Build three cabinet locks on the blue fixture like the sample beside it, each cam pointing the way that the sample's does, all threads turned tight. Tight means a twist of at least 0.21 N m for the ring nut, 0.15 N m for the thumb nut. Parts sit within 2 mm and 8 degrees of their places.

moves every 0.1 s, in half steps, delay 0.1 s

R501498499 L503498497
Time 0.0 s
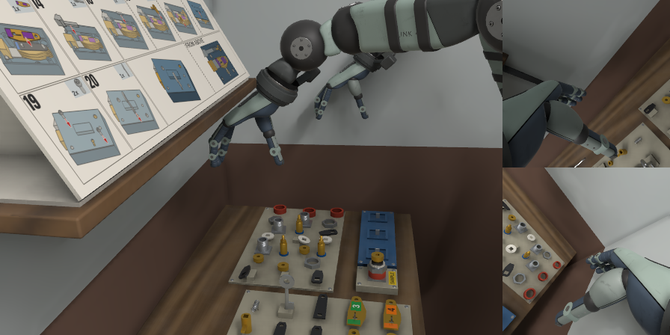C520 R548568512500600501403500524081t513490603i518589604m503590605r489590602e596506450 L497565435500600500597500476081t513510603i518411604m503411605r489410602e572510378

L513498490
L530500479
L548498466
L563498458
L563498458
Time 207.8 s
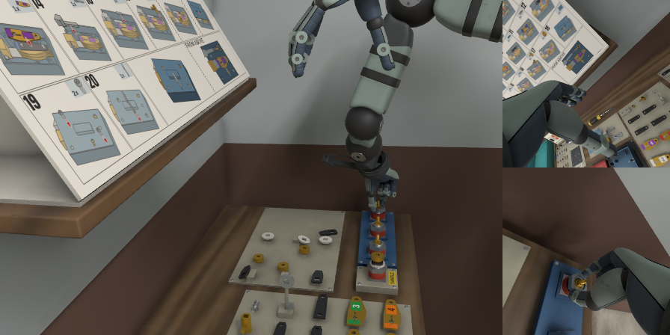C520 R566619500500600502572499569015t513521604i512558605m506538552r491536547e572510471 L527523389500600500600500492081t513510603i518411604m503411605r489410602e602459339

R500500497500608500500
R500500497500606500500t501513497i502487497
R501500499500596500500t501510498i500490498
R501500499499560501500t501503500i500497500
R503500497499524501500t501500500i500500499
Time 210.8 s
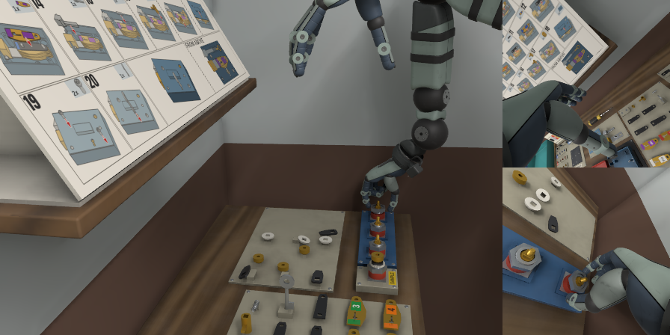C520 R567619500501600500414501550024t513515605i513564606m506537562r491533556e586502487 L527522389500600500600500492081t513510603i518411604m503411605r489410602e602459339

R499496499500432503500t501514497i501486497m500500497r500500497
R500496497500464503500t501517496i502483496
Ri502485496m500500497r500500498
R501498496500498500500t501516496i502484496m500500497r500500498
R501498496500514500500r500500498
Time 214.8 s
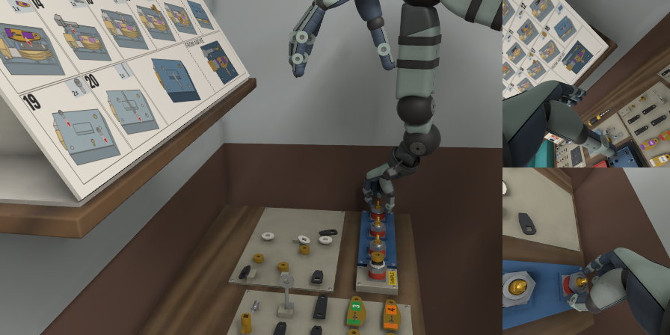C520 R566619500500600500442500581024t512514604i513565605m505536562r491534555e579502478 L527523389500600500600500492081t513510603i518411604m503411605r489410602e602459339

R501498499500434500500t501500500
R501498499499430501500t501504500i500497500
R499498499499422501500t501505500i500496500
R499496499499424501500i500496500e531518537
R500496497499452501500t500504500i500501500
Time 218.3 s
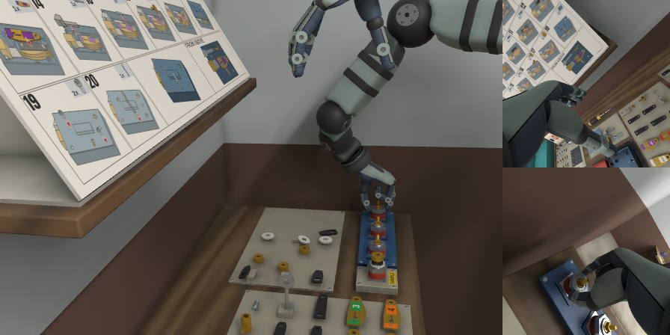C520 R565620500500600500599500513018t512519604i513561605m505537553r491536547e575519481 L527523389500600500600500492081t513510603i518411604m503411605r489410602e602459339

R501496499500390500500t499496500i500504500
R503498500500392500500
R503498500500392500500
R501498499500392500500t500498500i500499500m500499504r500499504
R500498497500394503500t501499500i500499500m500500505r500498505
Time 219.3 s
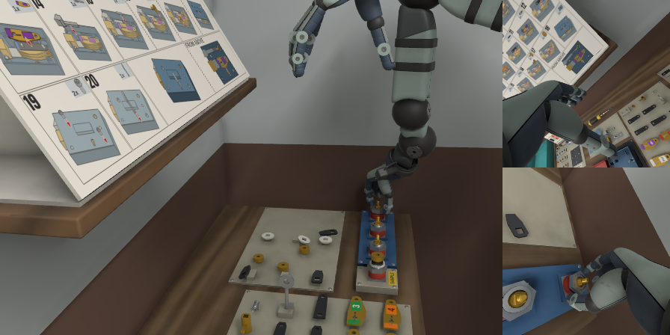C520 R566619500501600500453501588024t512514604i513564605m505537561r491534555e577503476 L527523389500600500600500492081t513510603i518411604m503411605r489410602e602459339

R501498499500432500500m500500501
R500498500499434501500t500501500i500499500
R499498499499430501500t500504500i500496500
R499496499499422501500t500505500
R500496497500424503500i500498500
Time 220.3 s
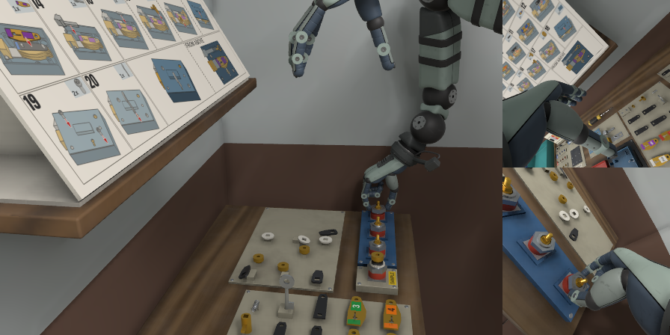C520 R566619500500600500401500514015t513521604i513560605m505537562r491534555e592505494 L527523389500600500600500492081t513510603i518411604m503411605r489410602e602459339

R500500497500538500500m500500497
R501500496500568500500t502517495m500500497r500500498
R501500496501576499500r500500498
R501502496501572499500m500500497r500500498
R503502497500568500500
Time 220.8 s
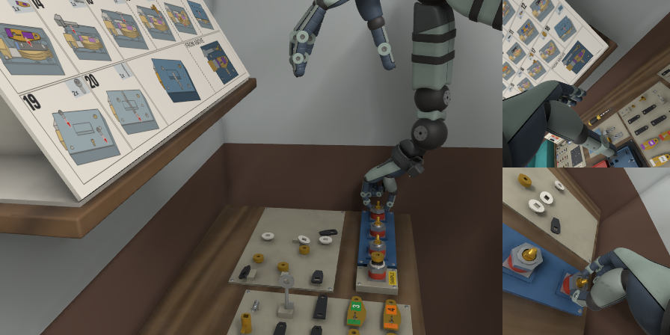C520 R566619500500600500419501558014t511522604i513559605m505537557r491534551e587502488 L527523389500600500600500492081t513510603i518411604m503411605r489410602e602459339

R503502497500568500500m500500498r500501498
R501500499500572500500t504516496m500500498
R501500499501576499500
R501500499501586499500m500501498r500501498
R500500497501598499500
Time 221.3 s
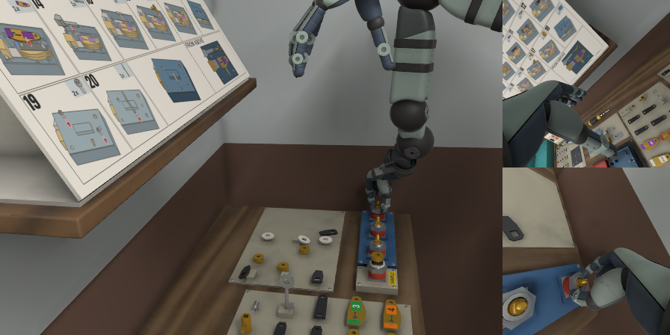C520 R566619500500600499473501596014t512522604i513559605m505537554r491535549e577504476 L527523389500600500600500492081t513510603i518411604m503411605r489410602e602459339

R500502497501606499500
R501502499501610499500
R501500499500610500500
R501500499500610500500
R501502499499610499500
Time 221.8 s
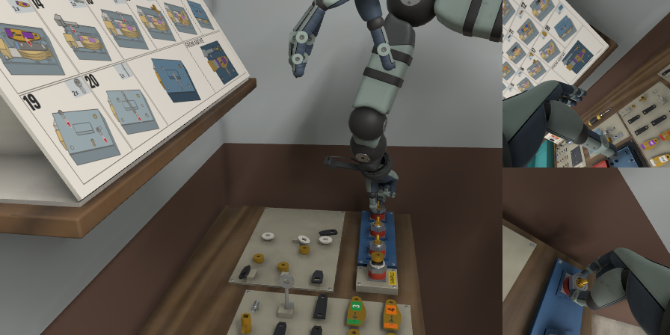C520 R566619500499600501565500576015t512522604i513559605m505538553r491535547e573510473 L527523389500600500600500492081t513510603i518411604m503411605r489410602e602459339

R501502499499610499500
R501500499500610500500
R501500499500610500500
R501500499499586501500t502508498i501491498
R501500499499544501500t499500500i500499500
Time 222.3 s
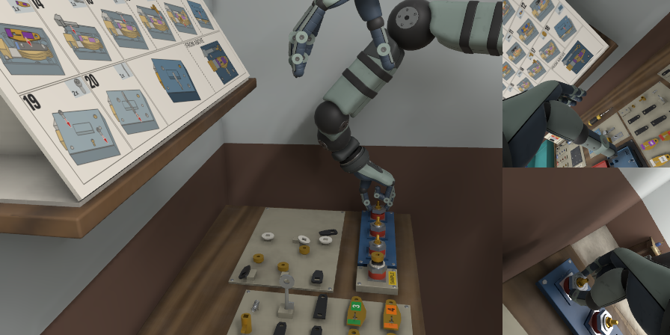C520 R565620500500600501599500485015t512522604i513559605m505538553r491535547e576521481 L527523389500600500600500492081t513510603i518411604m503411605r489410602e602459339

R503498497497490500500t500499500i500501500
R501498496500434500500t500499500
R501498496500400500500i500501500
R501498496500392500500t500499500i500501500
R503498497500390500500t500496500i500503500
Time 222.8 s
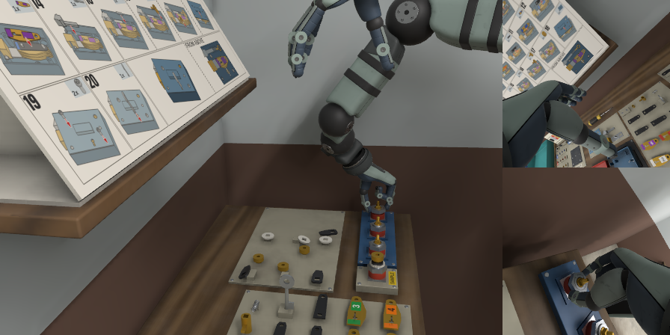C520 R565620499500600500596500527018t512519604i513562605m505538553r491535547e574518479 L526523389500600500600500492081t513510603i518411604m503411605r489410602e602459339

R503498500499392501500i501503500
R503498500499392501500
R501498499500392500500t500497500i500501500m500499502r500499502
R501498499501394501500t500498500i499499500m500499505r500499504
R501498499501392501500m500498506r500499505
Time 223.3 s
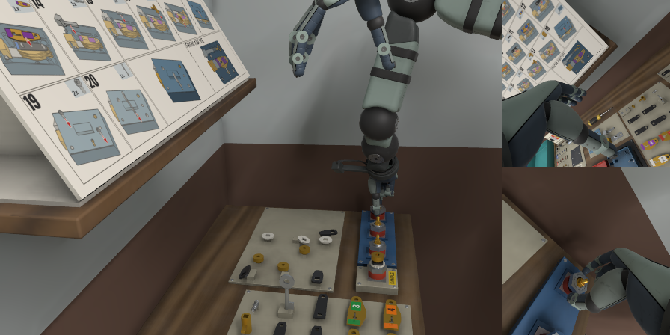C520 R566620500501600500527500596024t512515604i513565605m505537554r491535548e573508472 L527523389500600500600500492081t513510603i518411604m503411605r489410602e602459339

R500496497500400500500m500499506r500499505
R501496499499412501500m500500505r500500504
R501498499499420501500r500500503
R503500500500426500500i500501500
R501500499500430500500
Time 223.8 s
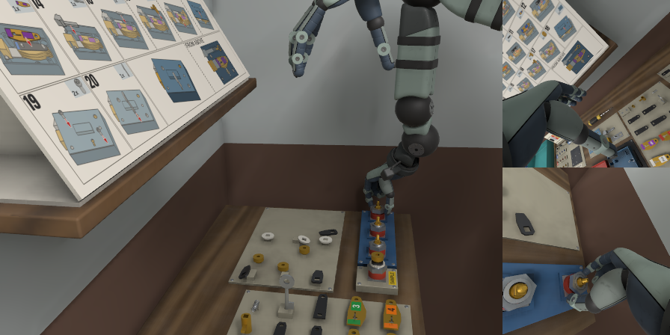C520 R566619500501600499445501583024t512514604i512564605m505536562r491534555e579503478 L527523389500600500600500492081t513510603i518411604m503411605r489410602e602459339

R499498499500434503500
R499496499499432501500t500503500i500497500
R500496500500424500500t500505500i500495500e541516544
R499496499500420503500
R500496497500442503500t500504500i501500500
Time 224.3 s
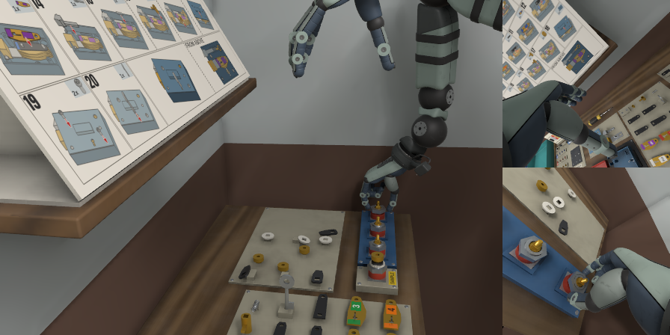C520 R566619500501600500405501531020t512517604i512563605m505536562r491534555e590503491 L527523389500600500600500492081t513510603i518411604m503411605r489410602e602459339

Rt500503500
R501498496500496500500t501505499i501494499
Rt501511497i501486497m500500498r500500498
Rt502516495i502481495m500500497
Rt502516496r500500498
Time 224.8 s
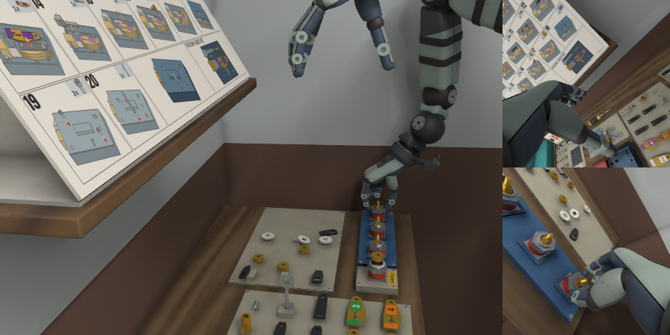C520 R566619500500600500401500514015t512521604i513559605m505536561r491534554e593505494 L527523389500600500600500492081t513510603i518411604m503411605r489410602e602459339

Rt502517496i502483496m500500497r500500498
R500498497m500500497r500500498
Rr500500498
Rt502517495m500500497r500500498
hold
Rm500500498r500500498
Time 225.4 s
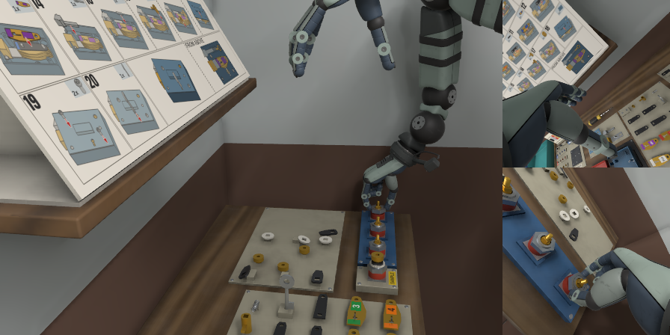C520 R566619500500600500401500514014t512521604i513558605m505537556r491534551e593505494 L527523389500600500600500492081t513510603i518411604m503411605r489410602e602459339

R501498496500512500500
R501500496500544500500m500501498r500501498
R503502497500572500500
R503502497500576500500
R501502496501572499500
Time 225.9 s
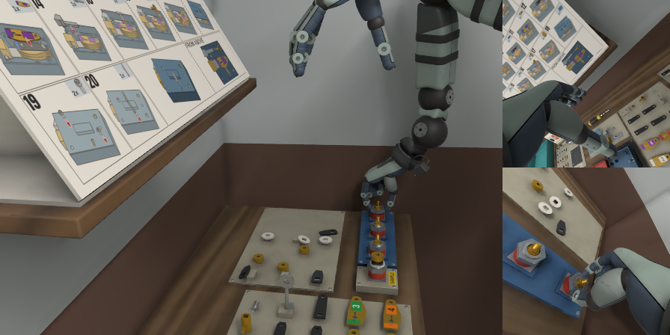C520 R566619500500600500413500549014t511521604i513559605m505537553r491535548e590503491 L527522389500600500600500492081t513510603i518411604m503411605r489410602e602459339

R501502496501568499500t503516495r500501499
R501502499500570500500
R501502499500574500500
R501500499503578500500
R500502497501588499500
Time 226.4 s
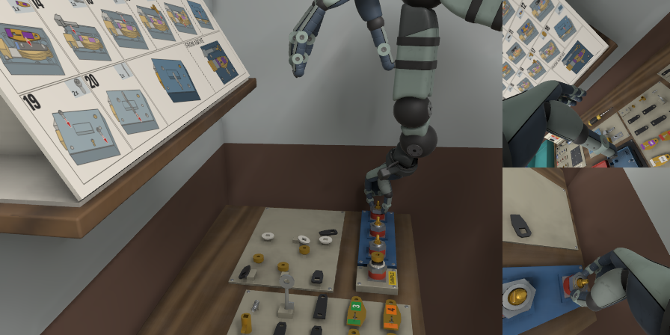C520 R566619500500600499461501592014t511522604i513559605m505537553r491536547e579503478 L527523389500600500600500492081t513510603i518411604m503411605r489410602e602459339

R500502497500600500500
R501502499500608500500
R501502499501610499500
R500500497501610499500
R500502497500608500500
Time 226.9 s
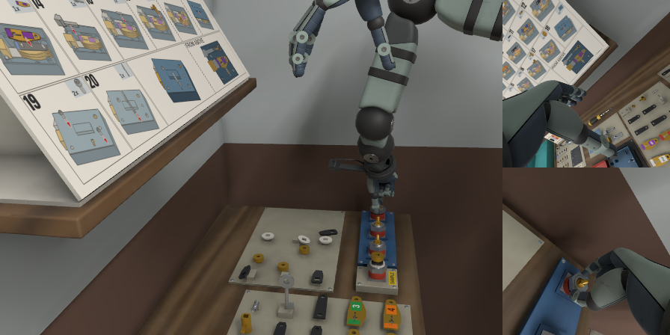C520 R566619500500600500552500585014t511522604i513559605m505537553r491536547e573509473 L527523389500600500600500492081t513510603i518411604m503411605r489410602e602459339

R500502497500610500500
R501500496500610500500
R500502497500610500500
R501502499499608501500t503514496i502484495
R501500499499578501500t501506499i501493499
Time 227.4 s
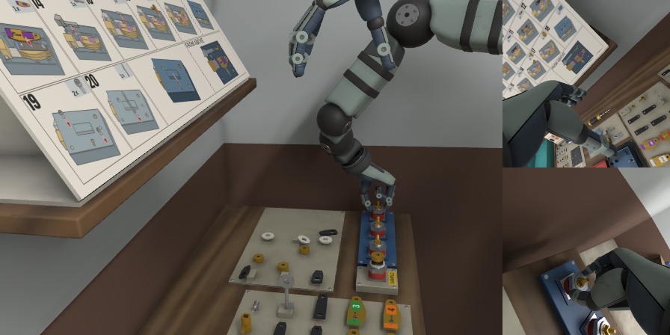C520 R565620500500600501600500501014t512522604i513559605m505537553r491536547e575519479 L527523389500600500600500492081t513510603i518411604m503411605r489410602e602459339

R500500497500536500500t499500500i500500501
R501498496500480500500t499499500i500501500
R501498496499426501500t500499500
R501498496500398500500t500499500i500500499
R503498497500392500500t500498500i500501500
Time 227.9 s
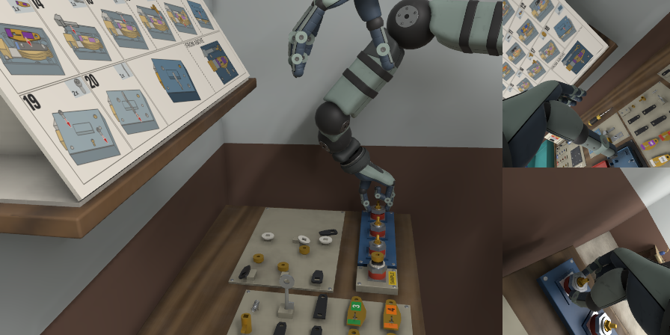C520 R565620499500600500599500512017t512520604i513561605m505537553r491536547e575520481 L527523389500600500600500492081t513510603i518411604m503411605r489410602e602459339

R503496500500392500500t500495500i501504500
R503498500500392500500i501503500
R501498499499392501500
R501498499500392503500m500499504r500499503
R501498499501394501500i499499500m500499506r500498505
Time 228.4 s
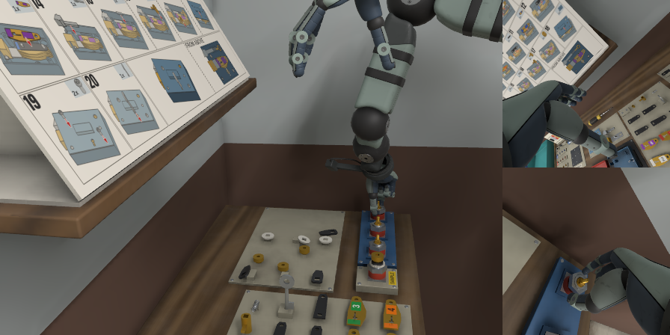C520 R566620500500600499542500591024t512515604i513565605m505537553r491536547e573509473 L527523389500600500600500492081t513510603i518411604m503411605r489410602e603459339

R501498499500394500500m500499506r500498506
R500498497499400501500t501499501m500500505r500499505
R501498499500414503500m500500504
R503498500501422501500r500500502
R503498500500426500500
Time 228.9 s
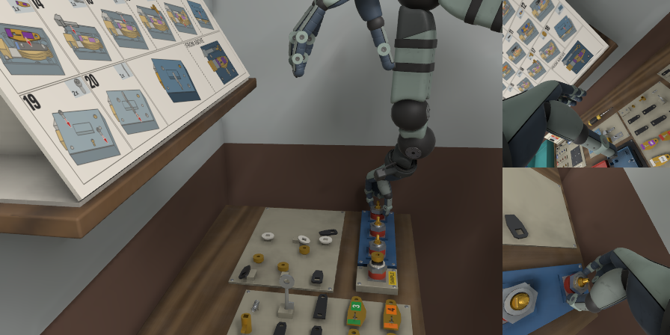C520 R566620499500600500454501589024t512514605i512564605m505536561r491534554e577504476 L527523389500600500600500492081t513510603i518411604m503411605r489410602e602459339

R501498499500432500500
R499498499500434500500t500501500i500499500
R499498499499430501500t500504500i500496500
R499496499499422501500t500506500i500495500e541516544
R500496497500422503500i500497500
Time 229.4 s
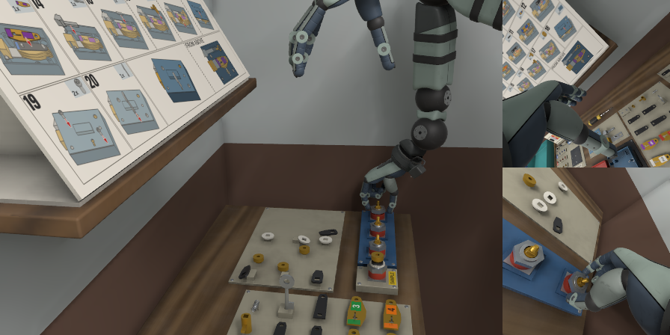C520 R566619500501600500410501543022t513516605i512563605m505536562r491534555e589503490 L527523389500600500600500492081t513510603i518411604m503411605r489410602e602459339

R500496497500450503500t500501500
Rt500507499i501492499
R500498494500496500500t501514496i502485496m500500498r500500498
Rt502519494i503480494m500500497
Rr500500497
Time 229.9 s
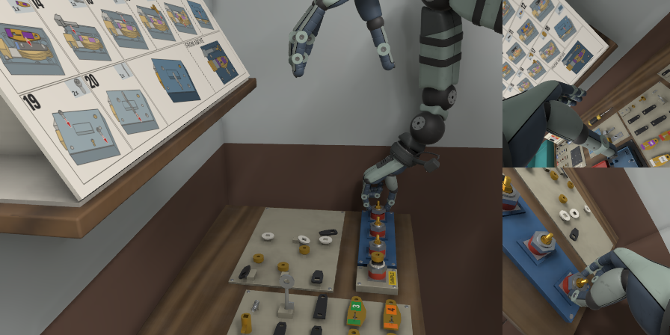C520 R566619500500600500401500514015t512520605i513559605m505536562r491534555e593505494 L527523389500600500600500492081t513510603i518411604m503411605r489410602e602459339

R501498499t502519495m500500497
R501498499500504500500t502518495m500500497r500500498
R501498496500532500500r500500498
R501500496500564500500
R501502496500576500500t503518495m500500497r500500498
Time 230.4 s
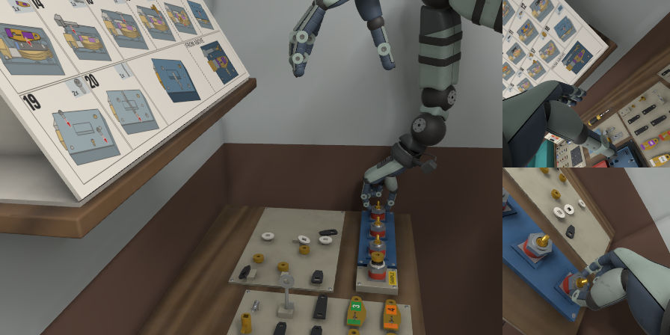C520 R566619500500600500404500530014t511521604i513558605m505536557r491534551e592504494 L527523389500600500600500492081t513510603i518411604m503411605r489410602e602459339

R501500496500574500500
R501500496500570500500r500501498
R501502496500568500500
R501502496501572499500t505518495m500501499r500501498
R501500496501576499500
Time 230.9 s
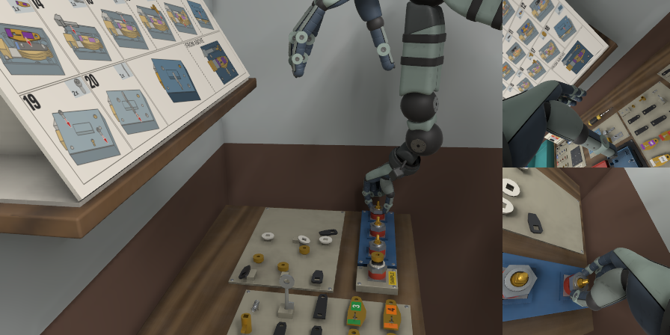C520 R566620500500600499444501583014t511521604i513558605m506536554r491535548e583502483 L527523389500600500600500492081t513510603i518411604m503411605r489410602e602459339

R501500496501582499500
R500500497500596500500
R500500497501606501500m500501499r500501499
R500500497503610500500
R500500497501610499500
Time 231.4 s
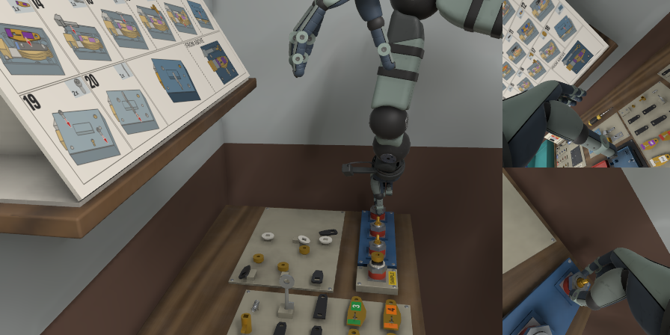C520 R566620500500600500526500597015t512521604i513558605m505538553r491535547e574507473 L527523389500600500600500492081t513510603i518411604m503411605r489410602e602459339

R500502497500610500500
R500500497500610500500
R500500497500610500500
R500502497500610500500
R499500499500610500500
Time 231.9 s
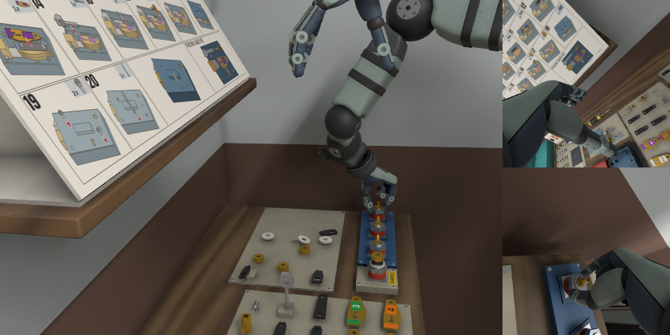C520 R566620499500600501596500528015t513521604i513558605m505538552r491536546e574516477 L527523389500600500600500492081t513510603i518411604m503411605r489410602e603459339

R499500499500592500500t502511497i501489497
R501500499500554500500t500502500i500498500
R501498499499504501500t500499500i500501500
R500498497499446501500
R501498496500406500500t500499500
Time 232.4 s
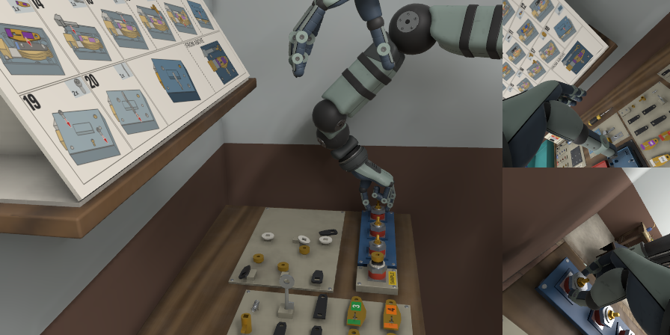C520 R565620500500600500599500485017t513520604i513561605m505538552r491536546e577523483 L527523389500600500600500492081t513510603i518411604m503411605r489410602e603459339

R503498497500392500500t500499500i501500500
R503498497500392500500t500496500i501503500
R501498499501392501500t499494500i500504500m500499504r500499504
R501498499500392503500t499493500i499504500m500498506
R501498499499392501500t499497500i499502500m500499507r500499504
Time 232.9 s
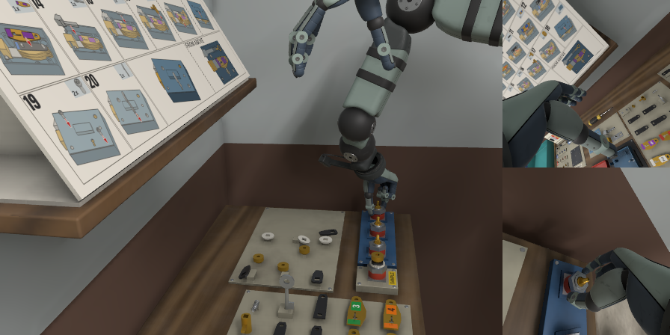C520 R565620499500600500566500575024t513515604i513565605m505538554r491535548e573512474 L527523389500600500600500492081t513510603i518411604m503411605r489410602e603459339

R501498499500394500500i500499500m500499506r500499505
R501496499501394501500t500501500m500500504e511482509
R501496499501398501500r500499504
R501498499500410503500
R501498499499420501500m500500501
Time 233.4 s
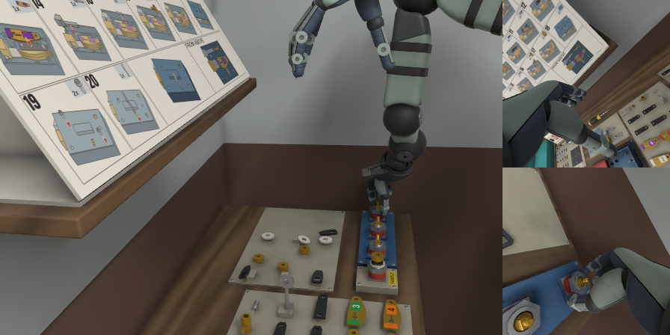C520 R566620499501600500482500598025t512514604i513565605m505536562r492534554e576505475 L527523389500600500600500492081t513510603i518411604m503411605r489410602e603459339

R501498499500428500500
R501498499500432500500
R501498499500434500500
R500498497500432500500t500502500i499498500
R499498499499426501500t500505500i499495500
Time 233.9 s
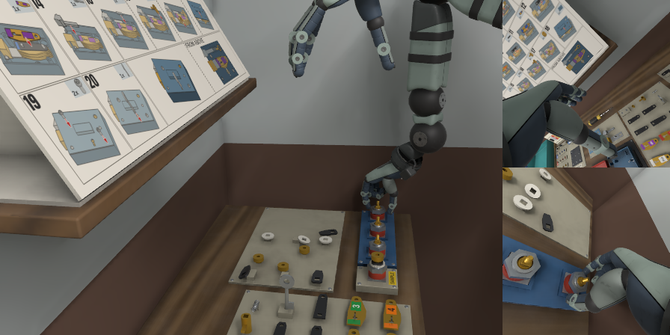C520 R566620500501600500424501565025t512514605i513564605m505536562r492533555e587502488 L527523389500600500600500492081t513510603i518411604m503411605r489410602e602459339

R499498499499418501500i500495500
R500496497500434503500t500505500i501500500
R501496496500466503500t500504500
Rt501505499i501492499m500500499
R500498497t501511497i501485497m500500497r500500498
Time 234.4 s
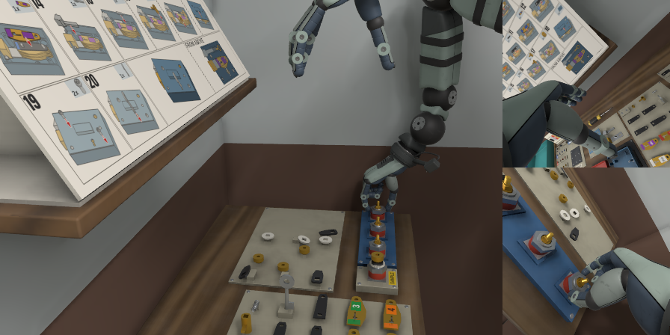C520 R566619500500600500401500513018t512519605i513563605m505536562r492533555e594505495 L527523389500600500600500492081t513510603i518411604m503411605r489410602e602459339

Rt502517495i502480495
R501500499500520500500m500500497r500500497
R503500497500552500500t502518495i502482495m500500497
R501502496501574499500r500500498
R501502496501576499500m500500497r500500498
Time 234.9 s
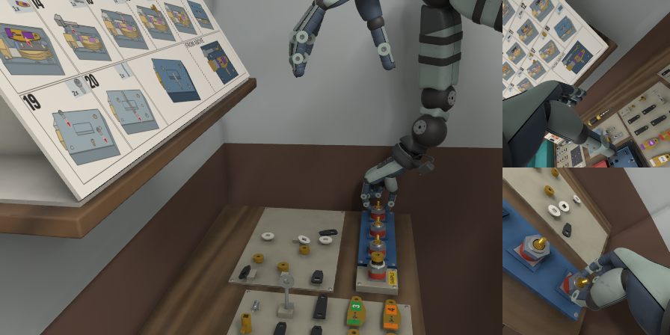C520 R566620500500600499408500538014t512521604i513558605m506536558r492533552e593504494 L527523389500600500600500492081t513510603i518411604m503411605r489410602e602459339

R501502496500570500500r500500498
R503502497500568500500
R503502497500570500500m500500498r500501498
R503502497501574499500
R503500497501578499500
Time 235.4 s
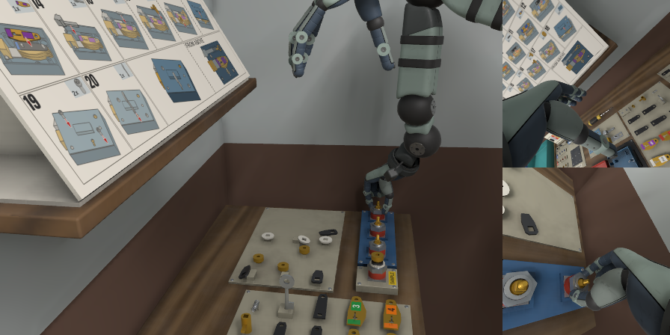C520 R566620500500600499451500587014t512521604i512559605m506536555r492534549e582503482 L527523389500600500600500492081t513510603i518411604m503411605r489410602e602459339

R503502497501590499500m500501498r500501498
R503502497499602499500
R503500497499608499500
R503502497501610499500
R501502496501610499500
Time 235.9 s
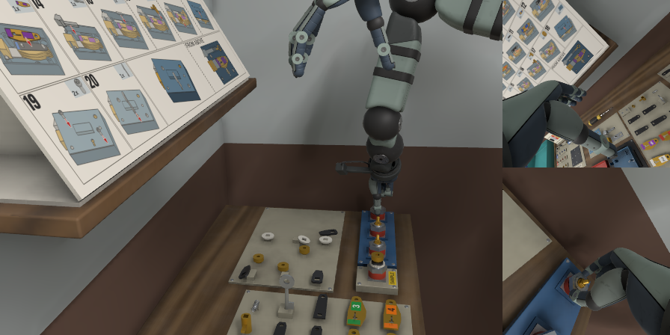C520 R566620500500600500538500593015t512521604i512559605m506537553r492535547e574508474 L527523389500600500600500492081t513510603i518411604m503411605r489410602e602459339

R501500496499608499500
R501502496497610500500
R501502496499608501500
R500500497500608500500t501516496i503483495r500501500
R500500497500604500500t500513497i502486496
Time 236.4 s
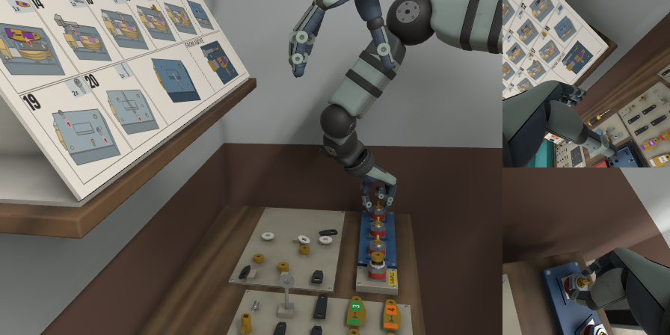C520 R565620500500600501599500516015t513521604i512559605m506537553r492535547e575518479 L527523389500600500600500492081t513510603i518411604m503411605r489410602e603459339

R500500497499570501500t500505499i501495499
R500500497499524501500t500499500i499500500r500499500
R501500496499466501500i499500500r500499500
R501498496500418500500i499500500
R501498496500396500500t500499500i500501500
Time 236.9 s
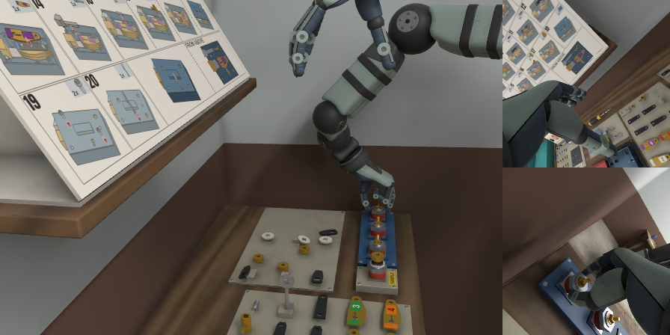C520 R565620500500600500599500486017t512520604i512560606m506537553r492535547e577523483 L527522389500600500600500492081t513510603i518411604m503411605r489410602e603459339

R501498496500392500500t500497500i500502500
R501498499500392500500t500494500i501504500m500499502r500499502
R503498500499392501500i501503500m500500505r500499504
R503498500499392501500i501502499m500500506r500499506
R501498499501392501500t500499500i500500499m500500505
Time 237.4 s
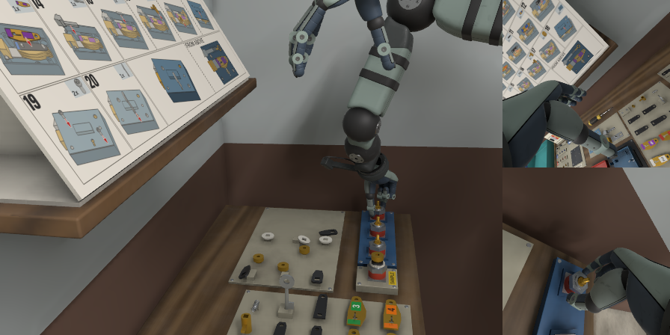C520 R566620499500600499556500583024t513515604i512565606m506537556r492534550e574512475 L527523389500600500600500492081t513510603i518411604m503411605r489410602e603459339

R501496499501392501500m500500505r500500504
R501496499499394501500i500499500
R501498499500406503500r500500502
R501498499501418501500
R501498499500424500500m500500501
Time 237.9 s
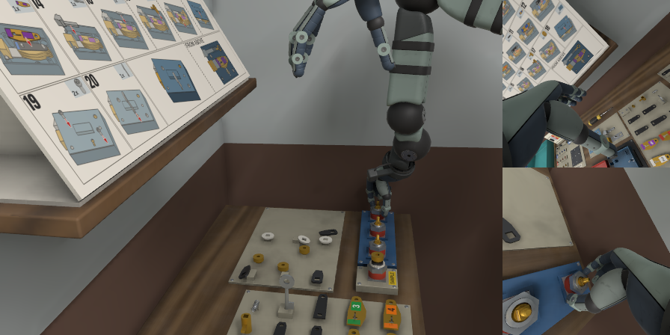C520 R566620499500600499473501596024t513514604i512564605m506537562r492534555e577505476 L527523389500600500600500492081t513510603i518411604m503411605r489410602e603459339

R501498499500430500500
R501498499500432500500
R501498499499434501500
R499498499499430501500t500504500i500497500
R499498499499422501500t500505500i500501500e538516541
